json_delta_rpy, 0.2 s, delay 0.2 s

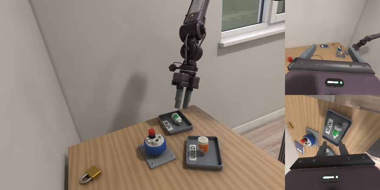R 248 -525 83, 43 -13 -89, -80 40 -44, 39. L 482 58 392, 22 -97 -7, -97 -23 8, 110. Camera 859 -360 437, -80 -43 -42, -41 90 -15

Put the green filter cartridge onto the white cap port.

{"right": {"position": {"x": -12.1, "y": -11.1, "z": -1.5}, "rotation": {"roll": 6.7, "pitch": -0.4, "yaw": -6.2}}}
